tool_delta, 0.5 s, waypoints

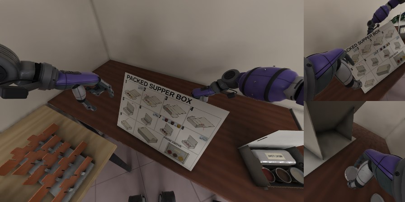R 250 476 361, -7 98 -16, -93 0 36, 32, tips 15 14 124, 15 79 125, 6 44 67, -10 41 59. L -174 273 230, 20 98 -4, -65 11 -76, 38, tips 15 -10 124, 15 -83 125, 6 -43 74, -10 -40 66. Base. Head -5 50. Camera 1329, 0 77 64, 100 0 0

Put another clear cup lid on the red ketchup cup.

R577413464497502517485t500507499i501493499m500500498r500500499 L500500500500500500500t500500500i500500500m500500500r500500499 B500500500
